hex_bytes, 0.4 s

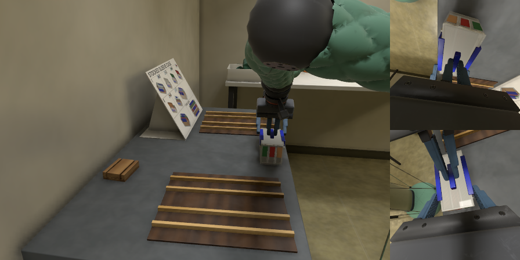R 271 384 1023, -13 71 -70, -98 0 19, 80. L 261 368 977, 7 94 33, -98 0 18, 11. Base. Camera 1221, 0 35 94, 100 0 0

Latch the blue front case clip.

7FF8008007FF80D8012638058077FF807805808B59800800800
